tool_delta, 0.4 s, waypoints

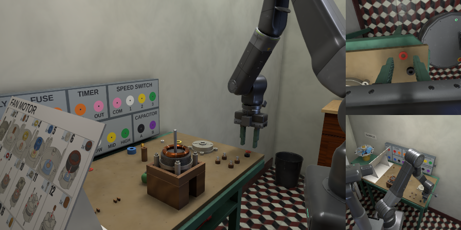R 288 329 870, 0 100 0, 75 0 -66, 38. Base. Camera 381, 0 24 97, 100 1 0

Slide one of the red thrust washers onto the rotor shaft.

R500500526500500500500 B500500500
